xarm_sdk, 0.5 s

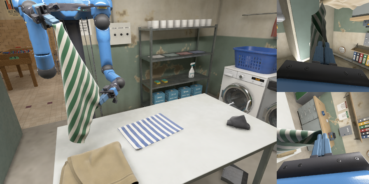R 571 -79 1491, 84 45 -31, 38 -9 92, 2. L 546 57 1075, 64 -74 -19, 77 61 20, 6. Base. Camera 1386 -47 1476, -85 35 -39, 39 92 -3
right.set_servo_cartesian([570.9, -79.3, 1490.6, 108.4, -14.6, 113.6])
right.set_gripper_position(18)
left.set_servo_cartesian([546.3, 57.3, 1074.9, 133.6, 73.7, 83.2])
left.set_gripper_position(58)
base.move(0.0, 0.0, 0.0)

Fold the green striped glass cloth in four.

right.set_servo_cartesian([577.0, -118.0, 1489.8, 110.5, -28.6, 107.1])
right.set_gripper_position(0)
left.set_servo_cartesian([552.3, 102.0, 1111.1, 133.1, 61.9, 83.7])
left.set_gripper_position(64)
base.move(0.0, 0.2, 0.0)
